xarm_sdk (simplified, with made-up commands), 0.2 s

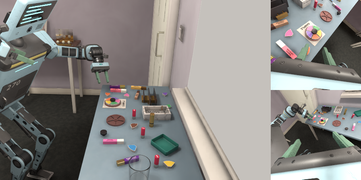R 330 -148 1130, 43 71 -56, 84 -54 -5, 110. L 521 244 884, 46 -53 -71, -67 -73 11, 47. Base. Camera 1055 -906 1450, -24 86 -44, 96 29 4
right.set_servo_cartesian([329.5, -147.9, 1129.8, -175.4, -56.0, 53.1])
right.set_gripper_position(850)
left.set_servo_cartesian([520.7, 244.3, 884.4, 171.4, -44.1, -36.5])
left.set_gripper_position(365)
base.move(0.0, 0.0, 0.0)

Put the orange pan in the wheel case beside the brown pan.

right.set_servo_cartesian([329.5, -147.8, 1129.8, -175.3, -56.0, 53.1])
left.set_servo_cartesian([537.3, 254.4, 851.9, 178.5, -40.6, -45.7])
